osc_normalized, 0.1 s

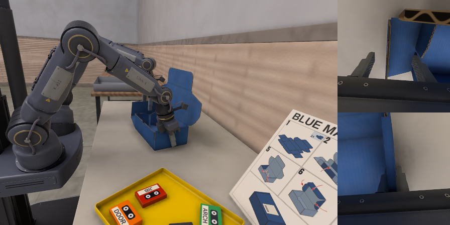R 563 -208 21, 29 5 -95, 18 -98 0, 9. L 512 88 97, 0 3 -100, 18 -98 -3, 73. Base. Camera 304 -879 397, 31 89 -32, 95 -31 6

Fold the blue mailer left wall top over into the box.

[0.000, 0.000, 0.000, 0.000, 0.000, 0.000, 0.88, 0.000, -0.007, -0.022, -0.152, -0.026, -0.001, -0.49, 0.000, 0.000, 0.000]
